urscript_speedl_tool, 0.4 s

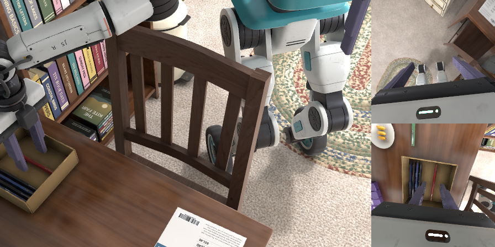R -337 767 554, -3 100 -4, 50 5 86, 46. L 351 529 637, 0 100 0, -97 0 -25, 128. Camera 802, -1 77 64, 100 1 0

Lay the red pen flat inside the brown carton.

speedl(in_tool([-0.004, 0.008, -0.203, 0.00, 0.00, 0.00]), a=5) # right
rq_move(136) # right
speedl(in_tool([0.000, 0.000, 0.000, 0.00, 0.00, 0.00]), a=5) # left
rq_move(0) # left
